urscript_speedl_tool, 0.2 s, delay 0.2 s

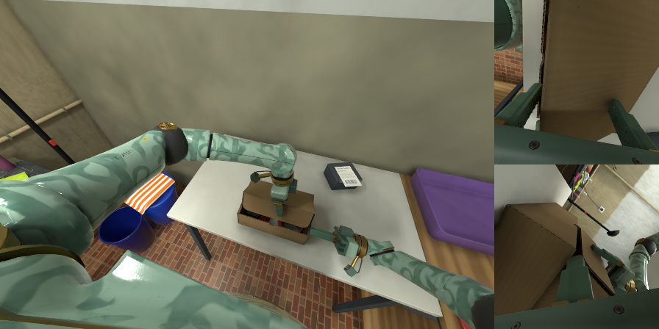R 228 599 238, -94 2 34, -26 -67 -70, 0. L 127 549 325, 15 99 -7, 33 2 94, 90. Base. Camera 702, 0 74 68, 100 0 0

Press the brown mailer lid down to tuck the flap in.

speedl(in_tool([0.000, 0.000, 0.000, 0.00, 0.00, 0.00]), a=5) # right
rq_move(255) # right
speedl(in_tool([0.003, -0.007, 0.021, -0.19, 0.00, 0.03]), a=5) # left
rq_move(49) # left
set_base([0.000, 0.000, 0.00])
